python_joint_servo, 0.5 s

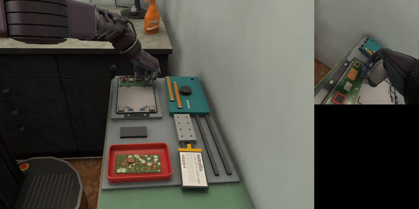R joints 98 20 -115 94 57 -60 91, 566 -8 915, -2 3 -100, 100 -1 -2, 5, tips 14 25 91, 15 49 92, 5 37 56, -8 35 49, -18 34 45. Torso joints 653. Base. Camera 520 -646 1317, 10 78 -61, 99 -9 5
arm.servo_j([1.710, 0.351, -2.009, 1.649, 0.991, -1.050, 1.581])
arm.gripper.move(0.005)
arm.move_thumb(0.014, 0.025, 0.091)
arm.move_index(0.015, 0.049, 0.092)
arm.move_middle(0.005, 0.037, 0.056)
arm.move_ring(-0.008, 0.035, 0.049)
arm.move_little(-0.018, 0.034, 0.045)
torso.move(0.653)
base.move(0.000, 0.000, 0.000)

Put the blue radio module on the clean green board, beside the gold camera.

arm.servo_j([1.679, 0.367, -1.998, 1.638, 0.980, -1.024, 1.607])
arm.gripper.move(0.000)
arm.move_thumb(0.014, 0.028, 0.089)
arm.move_index(0.016, 0.045, 0.090)
arm.move_little(-0.018, 0.034, 0.046)
